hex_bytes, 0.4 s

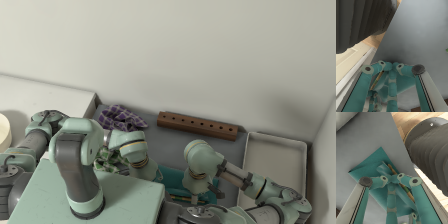R 97 1181 648, 1 100 3, -96 2 -29, 0, tips 0 -8 143, 5 2 142, -5 2 142. L -54 1183 677, 19 98 -4, -72 17 68, 0, tips 0 9 143, 8 -3 143, -6 -2 143. Camera 1205, 0 76 65, 100 0 0

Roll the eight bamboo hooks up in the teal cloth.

7C07E177E800800800E1C8008008008008008008008008007C180A77A800800800E2C800800800800800800800800800
